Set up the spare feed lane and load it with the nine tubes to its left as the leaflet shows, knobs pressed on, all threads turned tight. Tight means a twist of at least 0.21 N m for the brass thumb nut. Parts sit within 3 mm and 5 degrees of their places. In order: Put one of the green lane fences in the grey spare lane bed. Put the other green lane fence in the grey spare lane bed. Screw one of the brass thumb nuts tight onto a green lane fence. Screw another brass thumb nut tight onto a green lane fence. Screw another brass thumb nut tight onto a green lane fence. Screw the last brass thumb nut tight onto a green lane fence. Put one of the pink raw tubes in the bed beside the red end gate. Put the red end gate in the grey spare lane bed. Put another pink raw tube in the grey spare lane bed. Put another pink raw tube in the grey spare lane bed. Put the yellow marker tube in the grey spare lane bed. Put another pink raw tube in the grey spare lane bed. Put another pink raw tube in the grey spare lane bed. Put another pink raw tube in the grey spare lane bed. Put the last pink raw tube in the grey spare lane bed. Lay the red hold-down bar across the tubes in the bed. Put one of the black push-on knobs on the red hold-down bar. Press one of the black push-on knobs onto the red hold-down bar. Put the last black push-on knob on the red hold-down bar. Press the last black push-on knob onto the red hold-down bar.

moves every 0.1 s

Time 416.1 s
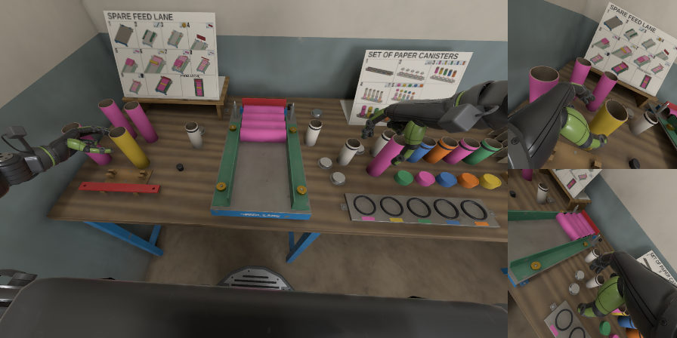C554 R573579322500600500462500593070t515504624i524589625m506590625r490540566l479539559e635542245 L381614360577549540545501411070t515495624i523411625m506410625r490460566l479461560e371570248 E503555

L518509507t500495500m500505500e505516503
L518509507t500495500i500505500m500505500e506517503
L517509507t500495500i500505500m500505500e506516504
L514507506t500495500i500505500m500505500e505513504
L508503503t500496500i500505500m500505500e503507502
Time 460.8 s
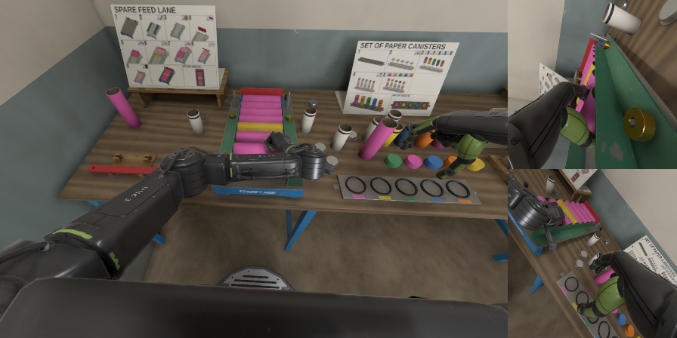C555 R592579313500600500463500593070t515504624i524589625m506590625r490540566l479539559e634554227 L515625355449582524495525403077t514498625i524405626m506406625r490459560l478460554e462587308 E503555

Lt502508499i499499500r500499503l500499503
Lr500500502l500500502
Lt504506499r500500502
hold
L499490500t505505499r500501501l501500501
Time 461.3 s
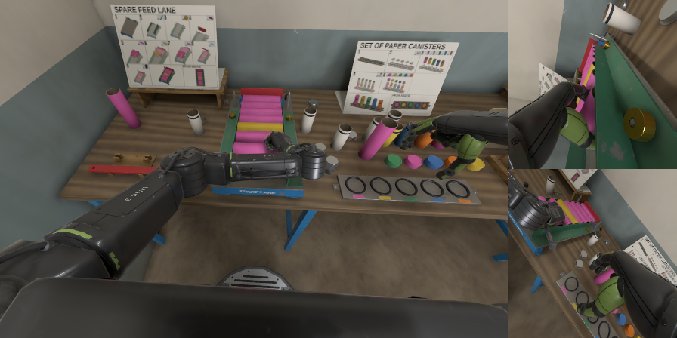C555 R592579313500600500463500593070t515504624i524589625m506590625r490540566l479539559e634554227 L515625355449582524495525403082t513502624i523405626m506405625r490458564l478460558e462587308 E503555

L498476502r500501501
L494467506502499496500t501500500e493482510
L489467510503498491500t498497501r500501501l500501501e485482511
L479474519504497487500t498496501e473490509
L468484526504497484500e461498505
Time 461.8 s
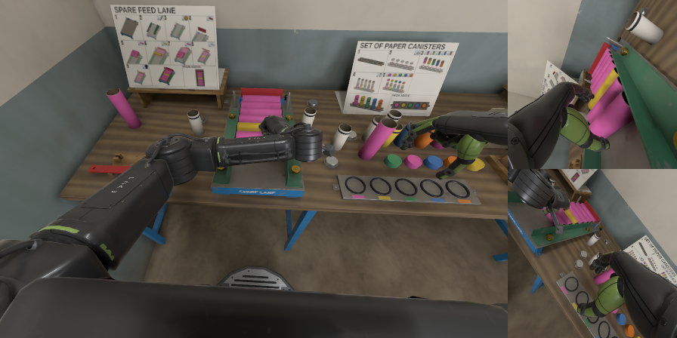C554 R592579313500600500463500593070t515504624i524589625m506590625r490540566l479539559e634554227 L511611361458587526500529404083t516503624i523405626m506405625r490460566l478461559e454580312 E503555

L460490531504498482500e452502501
L457493532504498481500e450503497
L455495532503498481500
L455495532503499482500
L454497530504499482500
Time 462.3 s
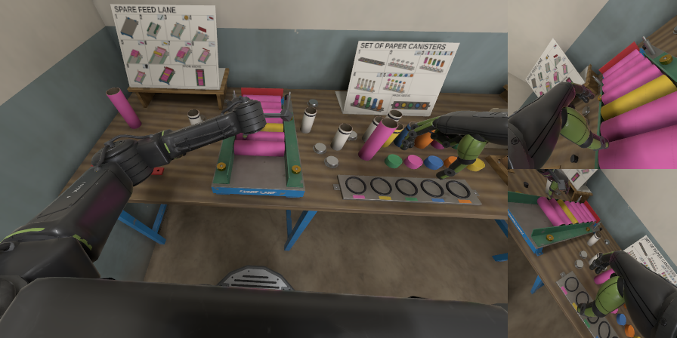C555 R592579313500600500463500593070t515504624i524589625m506590625r490540566l479539559e635554227 L490608379489595531514532406082t515502625i523405626m506405625r490460566l478461559e428582310 E503555

L452498528504499481500e455503483
L451499524504498481500e457501481
L450499521504497482500
L450501515504497482500
L451502510505496482500
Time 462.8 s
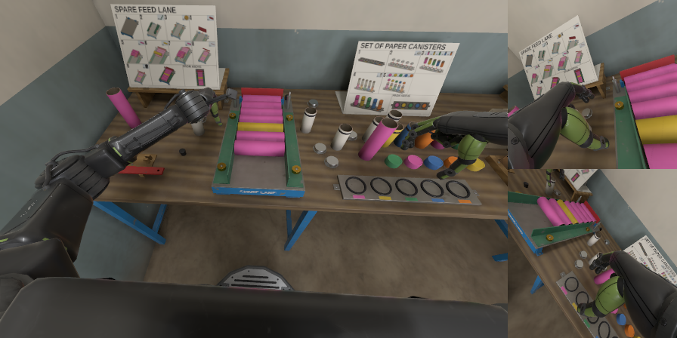C555 R592579313500600500463500593070t515504624i524589625m506590625r490540566l479539559e635554227 L465608392520591537529531410082t515502625i523404626m506405625r490460566l478461559e406584299 E503555

L451503503505495482500
L451503497505494483500e468502470
L451504490505492484500
L452505483504491484500
L452505478504489485500
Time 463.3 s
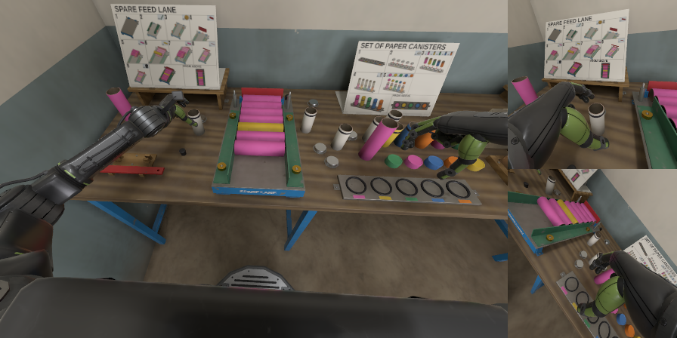C555 R593579313500600500463500593070t515504624i524589625m506590625r490540566l479539559e635554227 L439610390541577549550526417082t515502625i523404626m506405625r490460566l478461559e389585281 E503555

L452504475504487487500
L453504473504486489500
L454504473503485490500e481492465
L455503474502484491500e483488469
L455501475502483493500e485488472
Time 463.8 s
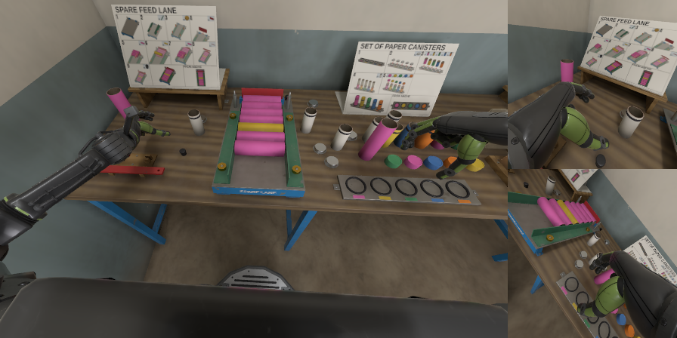C554 R593579313500600500463500593070t515504624i524589625m506590625r490540566l479539559e635554227 L416612378541565564572519434082t515502625i523404626m506405625r490460566l478461559e378583261 E503555

L455501475502482493500e487486475
L455500475502483492500
L455499473502484491500
L455499472503485490500
L463498475504489490500
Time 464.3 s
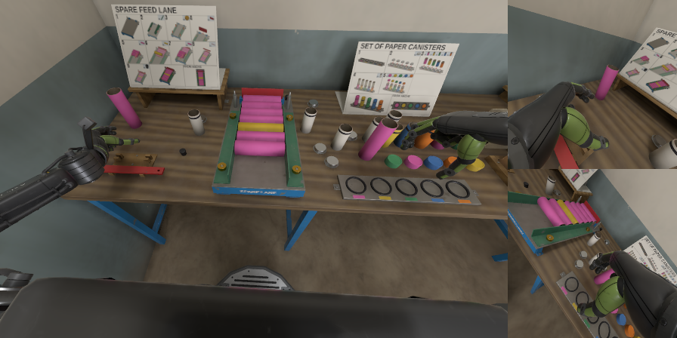C554 R593579313500600500463500593070t515504624i524589625m506590625r490540566l479539559e635554227 L391612365529557577591508460082t515502625i523404626m506405625r490460566l478461559e370570248 E503555

L473499480504493492500e492468488
L486499489502496495500e496482493
L496500496
hold
hold
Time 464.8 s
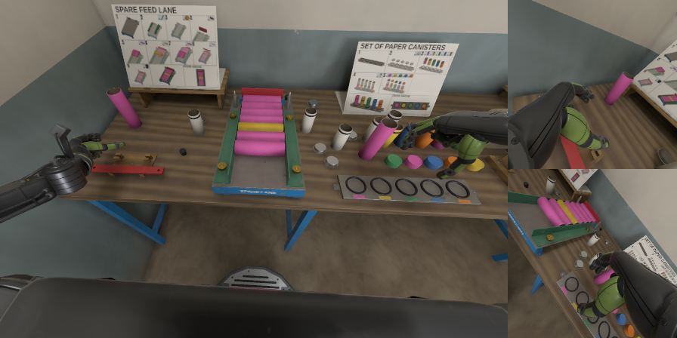C554 R593579313500600500463500593070t515504624i524589625m506590625r490540566l479539559e635554227 L381612358527550582595500469082t515502625i523404626m506405625r490460566l478461559e368561245 E503555

hold
hold
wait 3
B500502500
B499512500
B499526501
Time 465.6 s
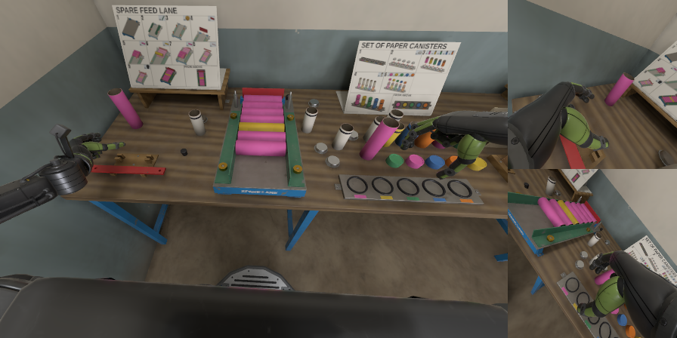C554 R592579313499600500463500593070t515504624i524589625m506590625r490540566l479539559e634554227 L380611358526551582595501469082t515502625i523404626m506405625r490460566l478461559e367561245 E503555

B499539502
L492504499 B499546502
B499545501
B499537501
B500525501
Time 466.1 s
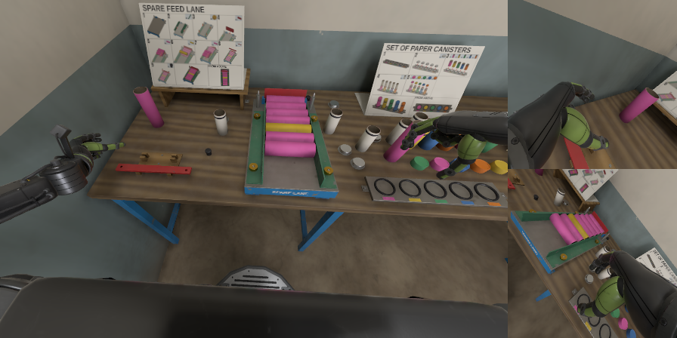C554 R593578313501600500463500593070t515504624i524589625m506590625r490540566l479539559e638554227 L382613358527550582595499469082t515502625i523404626m506405625r490460566l478461559e371561245 E503555

hold
hold
hold
hold
hold
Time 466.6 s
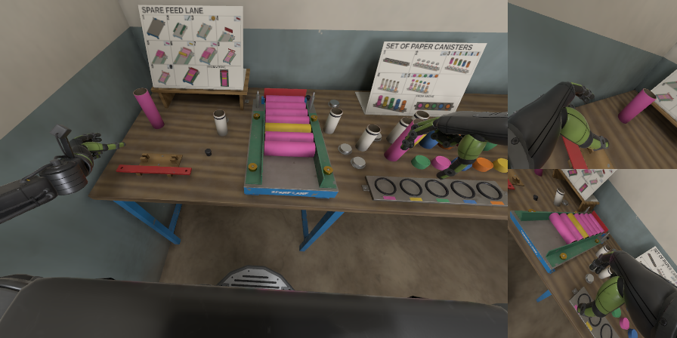C554 R592579313500600500463500593070t515504624i524589625m506590625r490540566l479539559e634554227 L381611358526551582595501469082t515502625i523404626m506405625r490460566l478461559e367561245 E503555

hold
hold
hold
hold
hold
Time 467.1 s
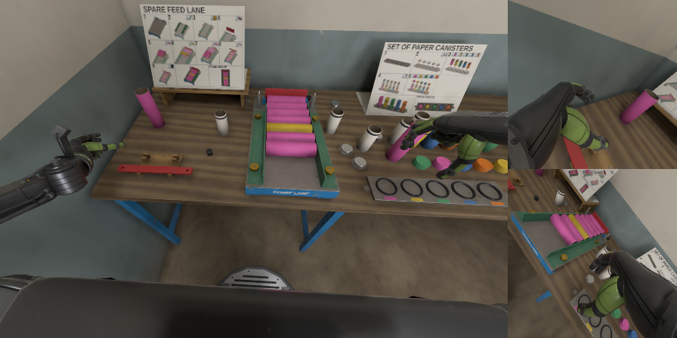C554 R592579313500600500463500593070t515504624i524589625m506590625r490540566l479539559e635554227 L381612358527551582595500469082t515502625i523404626m506405625r490460566l478461559e368561245 E503555

L501497513
L501496527
L504496541501500499500e519557520
L505495550
L505493554501500500500
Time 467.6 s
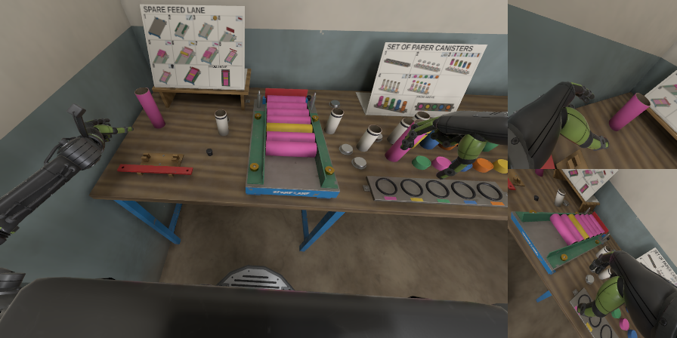C554 R593578313500600500463500593070t515504624i524589625m506590625r490540566l479539559e635554227 L383610378527550582595499469082t515502625i523404626m506405625r490460566l478461559e376582254 E503555

L503491555
L501492554
L500494552e527504549
L502500541
L505506528501499500500
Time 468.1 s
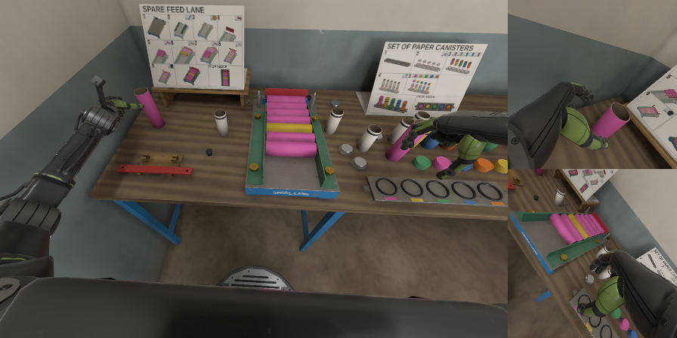C555 R592579313500600500463500593070t515504624i524589625m506590625r490540566l479539559e635554227 L384608403528550582595500469082t515502625i523404626m506405625r490460566l478461559e390589279 E503555

L504507514
hold
hold
hold
hold
hold
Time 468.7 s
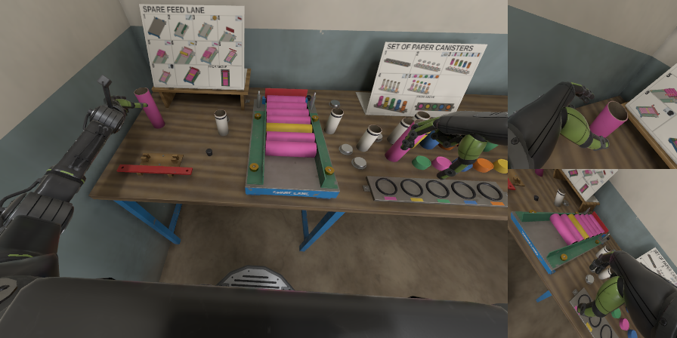C554 R593579313500600500463500593070t515504624i524589625m506590625r490540566l479539559e635554227 L385610407527549583595500469082t515502625i523404626m506405625r490460566l478461559e393590283 E503555

L499499500
L498499500
L499499499
hold
hold
L502504508t500496500i500504500m500505500
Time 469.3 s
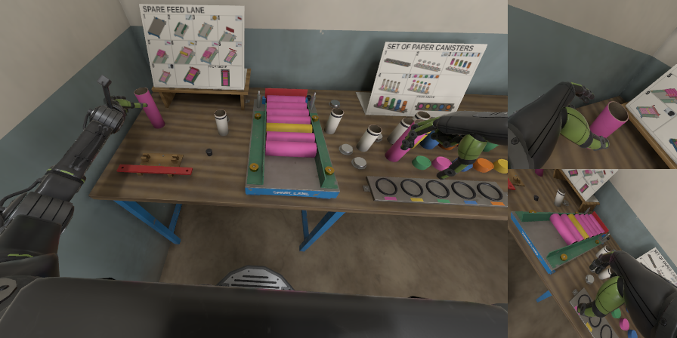C555 R593579313500600500463500593070t515504624i524589625m506590625r490540566l479539559e635554227 L384610407527549583595500469082t515502625i523404626m506405625r490460566l478461559e393590283 E503555

L505510517
L508513522t500496500i500504500m500505500
L507513522t500496500i500504500m500505500
L507512521t500496500i500504500m500505500
L506510518t500496500i500504500m500505500
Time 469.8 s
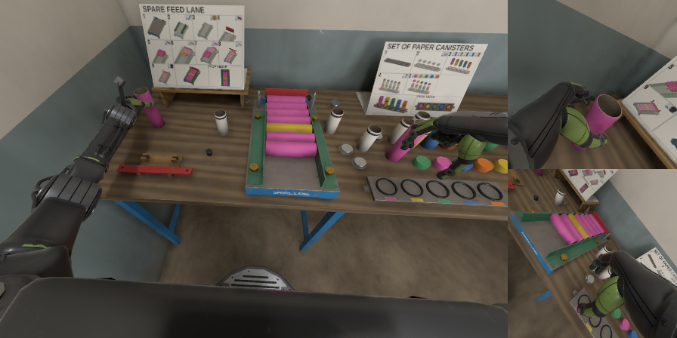C555 R592579313500600500463500593070t515504624i524589625m506590625r490540566l479539559e635554227 L388617418527549583595499469068t515495625i523411626m506413625r490460566l478461559e405589294 E503555

L503505510t500496500i500504500m500505500
Lt500496500i500504500m500505500
Lt500496500i500504500m500505500
Lt500496500i500504500m500505500
Lt500496500i500505500m500505500
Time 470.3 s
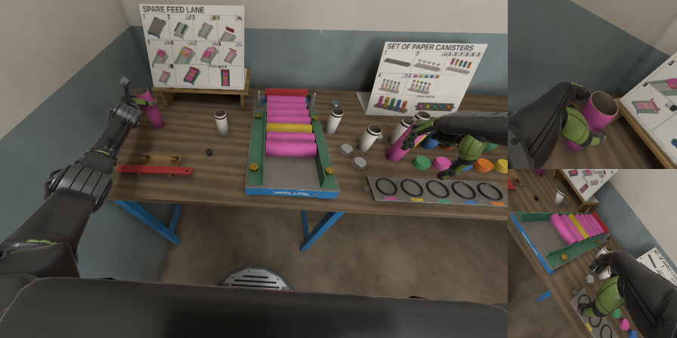C555 R592579313500600500463500593070t515504624i524589625m506590625r490540566l479539559e635554227 L389619421527549583595500469055t515490625i523418626m506421625r490460566l478461559e409588298 E503555

Lt500496500i500505500m500505500
L501499499t500501500i500505500m500500499
Li500505500
Li500505500
Li500506500
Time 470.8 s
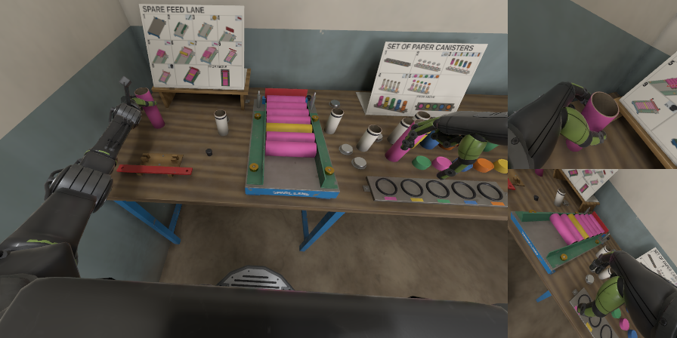C555 R592579313500600500463500593070t515504624i524589625m506590625r490540566l479539559e635554227 L389619421527549583595500469052t515490625i523425626m506422625r490460566l478461559e409588298 E503555

Lt500495500i500501500m500501501
Lt500488499i500503499m500504500r500499498l501500498
Lt501481498i499506499m500507499r500500497
Lt501482498i499509498m500507498r500500497l501499497
Lt501482498i499512498m500510498r500500497
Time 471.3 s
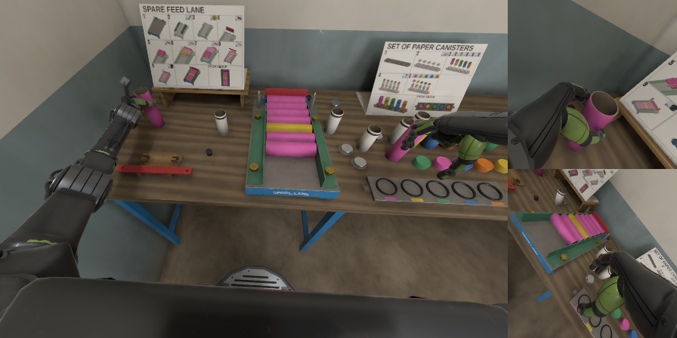C555 R592579313500600500463500593070t515504624i524589625m506590625r490540566l479539559e635554227 L389619421527549583595500469047t516486624i523425626m506423625r490460564l479461557e409588298 E503555

L500498498r500500497l501500498
Lr500500497l500500498
Lt501481497r500500497l500500498
hold
Li499510498r500499497l500499498
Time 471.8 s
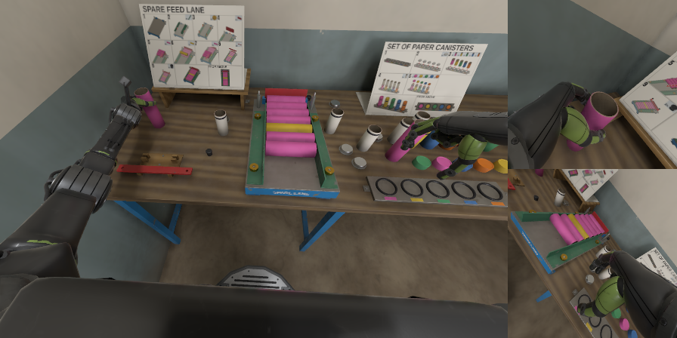C555 R592579313500600500463500593070t515504624i524589625m506590625r490540566l479539559e635554226 L389619421527549583595500469046t515487625i524427626m506425625r490460559l479460554e409588298 E503555

L500491499500501501500
L500479499499502502500
L501468499496503505500r500499499l500499499
L504463497494506510500e483482499
L508464495492509513500
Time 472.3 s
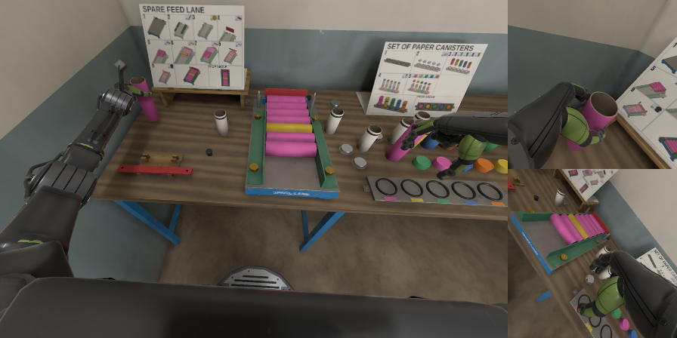C555 R592579313500600500463500593070t515504624i524589625m506590625r490540566l479539559e635554226 L390605420527557577592508462046t515487624i524427625m506424625r490458557l478458552e404584297 E503555

L511470493491510513500r500499499l500500499
L515476492491510513500
L517481490492511512500
L519485487492511512500
L520487485491511513500
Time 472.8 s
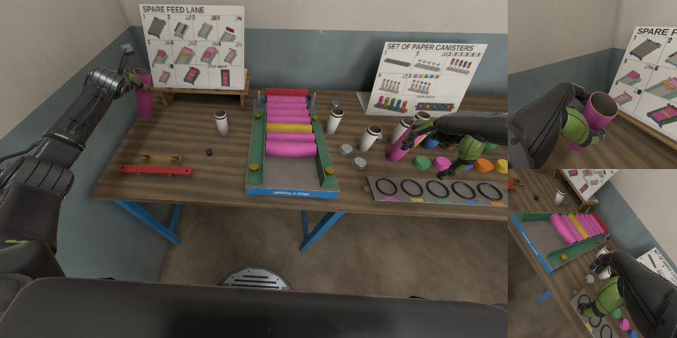C555 R593579313500600500463500593070t515504624i524589625m506590625r490540566l479539559e635554226 L399595414524575562579522443046t515487624i524427625m506424625r490458556l478459551e397577295 E503555

L520490484491510513500
L520492483491510512500
L520493482491510512500
L519493480492510513500
L519495478492510513500
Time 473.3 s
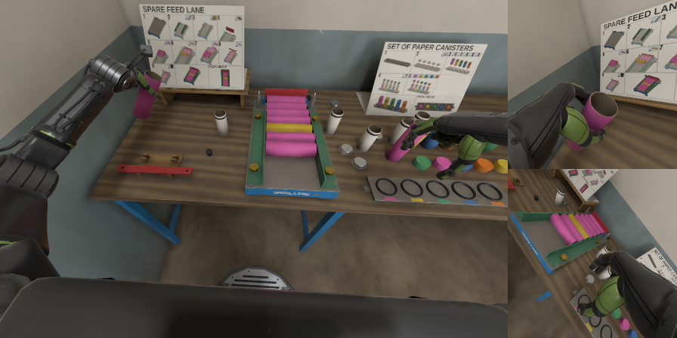C555 R592579313500600500463500593070t515504624i524589625m506590625r490540566l479539559e635554226 L410592404513588545561528426046t515487624i524427625m506424625r490458556l478459551e393573293 E503555

L518495477492510513500e493491497
L518495476492509514500e494490498
L517496475492509514500
L517497475492509514500
L517497474492509514500
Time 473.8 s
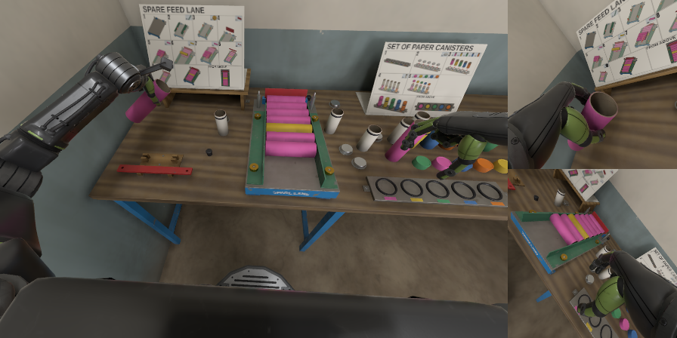C555 R592579313500600500463500593070t515504624i524589625m506590625r490540566l479539559e635554227 L419591391495595530539530413046t515487624i524427625m506424625r490458556l478459551e389570291 E503555

L517498472493508514500
L518498470493508515500
L519499469493508516500
L519501468494507516500
L519505467494507515500
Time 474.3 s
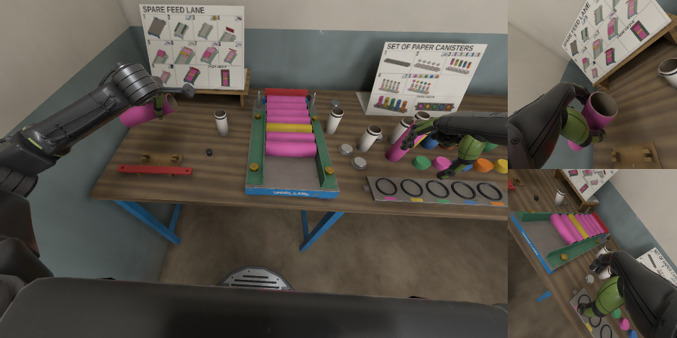C555 R592579313500600500463500593070t515504624i524589625m506590625r490540566l479539559e635554227 L427591376473594522519528406046t515487624i524427625m507424625r490458556l478459551e388568290 E503555

L520508466494507515500e503498504
L519511467494507516500
L517514468493508516500
L514516473494507513500
L510514480495505510500
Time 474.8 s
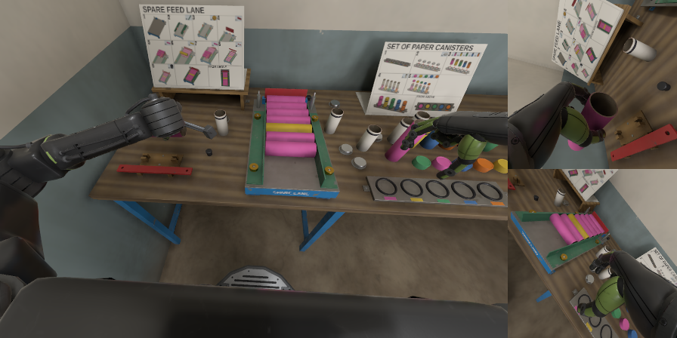C554 R592579313500600500463500593070t515504624i524589625m506590625r490540566l479539559e635554227 L436599358448584518498519402046t515487624i524427625m507424625r490458556l478459551e390569292 E503555

L506509487496503506500
hold
hold
Lt502481497r499499500
hold
L499499499
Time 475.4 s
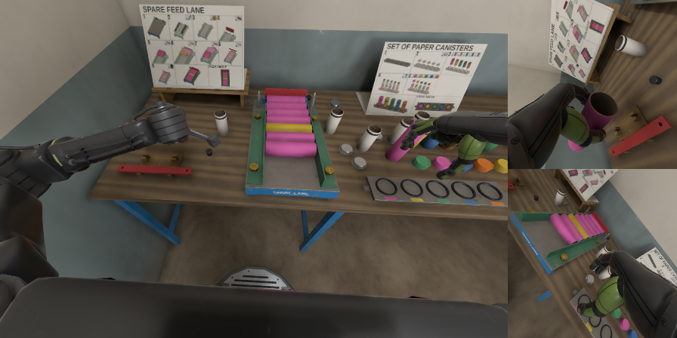C555 R592579313500600500463500593070t515504624i524589625m506590625r490540566l479539559e635554227 L437600356446582516495516401046t516487624i524427625m507425625r490457556l478458551e392570293 E503555

hold
L499500499
hold
hold
hold
L499499499 B500498500
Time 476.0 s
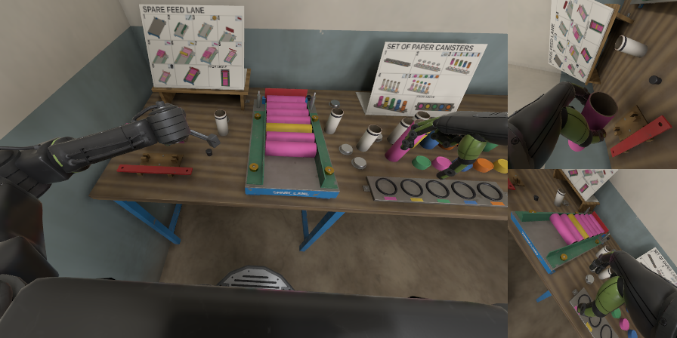C555 R592579313500600500463500593070t515504624i524589625m506590625r490540566l479539559e635554227 L437601356446582516495516401046t516487624i524427625m507425625r490457556l478459551e392570293 E503555

B498493500
B496485500
B495477500
L504497498500500501500 B493469500
B491463500
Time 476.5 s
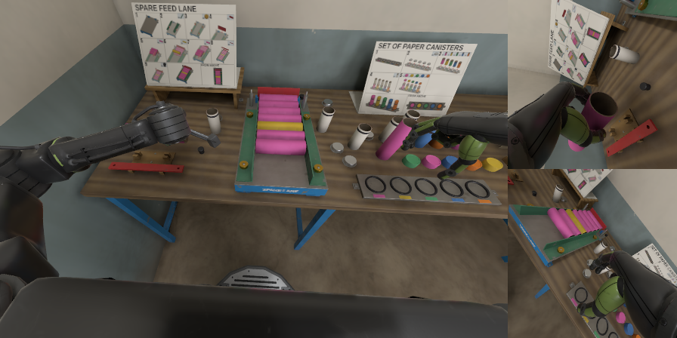C555 R593578313500600500463500593070t515504624i524589625m506590625r490540566l479539559e634554227 L438601356446582516495516401046t516487624i524427625m507425625r490457556l478459551e391570294 E503555

B490457500
B489451500
B488446500
B487443500
B487440500
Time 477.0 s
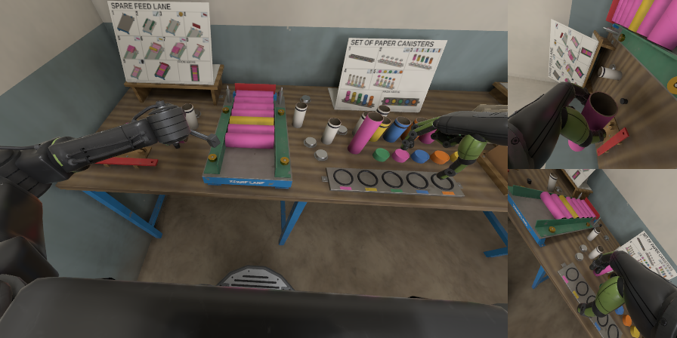C555 R593579313500600500463500593070t515504624i524589625m506590625r490540566l479539559e635554227 L437601356446582516495516401046t516487624i524427625m507425625r490457556l478459551e392570293 E503555

B486438500
B486438500
B486438500
B487440500
B487443500
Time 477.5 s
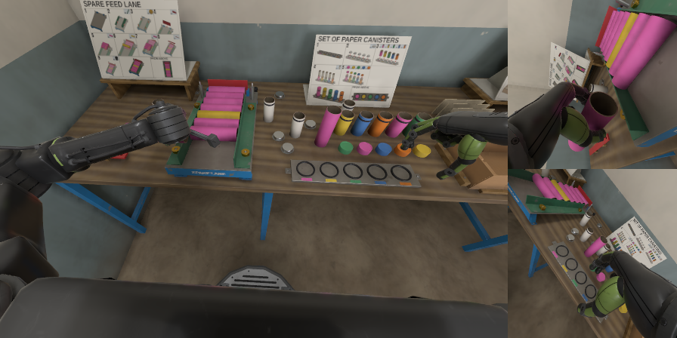C554 R592579313500600500463500593070t515504624i524589625m506590625r490540566l479539559e634554227 L437601356445582516495516401046t516487624i524427625m507425625r490457556l478459551e391570293 E503555

B488446500
Lt500481497 B489450500
B490455500
B491461500
B493468500
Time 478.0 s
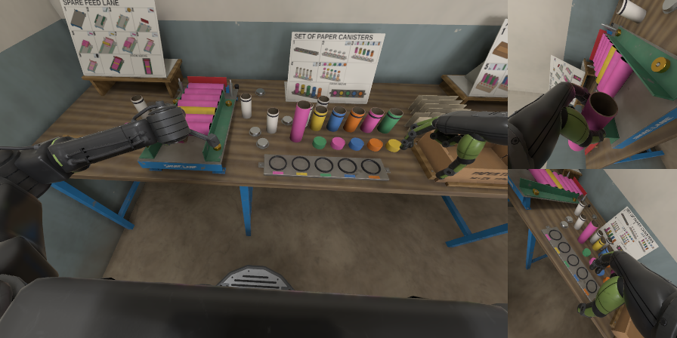C554 R592579313500600500463500593070t515504624i524589625m506590625r490540566l479539559e634554227 L437601356445582516495516401046t516487624i524427625m507425625r490457556l478459551e390570293 E503555

B494476500
B496484500
B498491500
hold
hold
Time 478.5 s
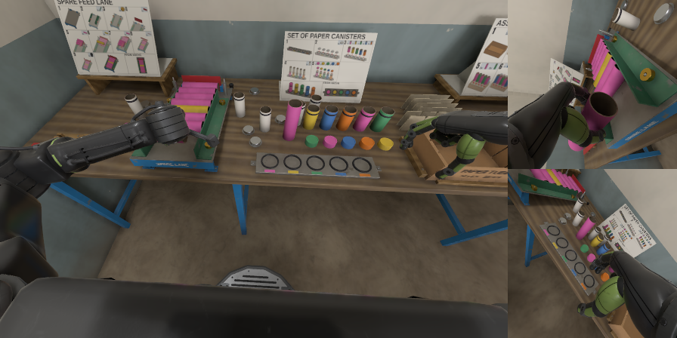C554 R592579313500600500462500593070t515504624i524589625m506590625r490540566l479539559e635554227 L437601356445582516495516401046t516487624i524427625m507425625r490457556l478459551e391570293 E503555

L499499499
hold
hold
hold
hold
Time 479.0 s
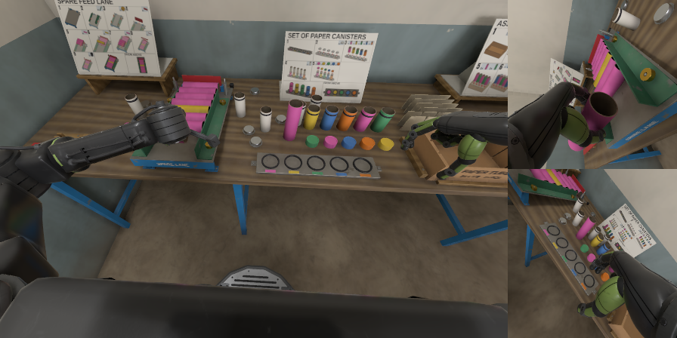C554 R592579313500600500463500593070t515504624i524589625m506590625r490540566l479539559e635554227 L437601356445582516495516401046t516487624i524427625m507425625r490457556l478459551e391570293 E503555

hold
hold
L501503509500500499500
L504507521500501497500
L504512531501501499500
